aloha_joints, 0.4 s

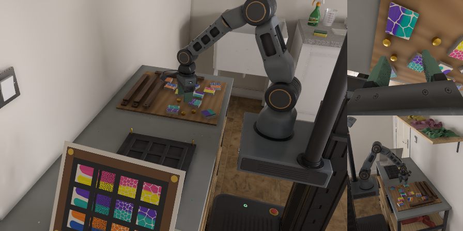R joints 14 21 117 1 43 -48, 447 -98 83, 0 1 -100, 55 -83 0, 62. Torso joints 489. Base. Camera 221 1071 737, 19 -82 -54, -97 -25 4
[0.250, 0.358, 2.037, 0.009, 0.745, -0.842, 0.66, 0.489, 0.000, 0.000, 0.000]

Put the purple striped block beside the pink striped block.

[0.457, 0.402, 2.000, 0.002, 0.735, -0.545, 0.66, 0.489, 0.000, 0.000, 0.000]
